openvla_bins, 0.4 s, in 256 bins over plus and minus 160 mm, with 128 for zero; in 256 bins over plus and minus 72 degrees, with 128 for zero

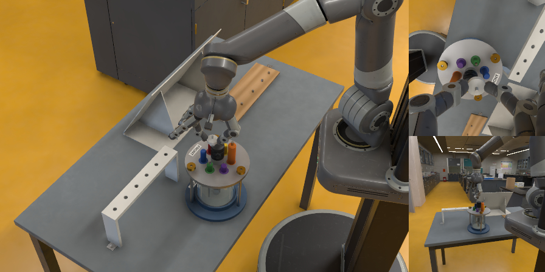R 23 2 1544, -5 67 74, -96 -24 14, 24, tips 0 -25 175, 30 108 170, 0 22 178, -30 98 176. Base. Camera 1431, 0 -69 -73

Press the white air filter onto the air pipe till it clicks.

125 150 141 128 129 129 15 128 128 128 128 128 128 128 128 128 128 128 128 128 128 128
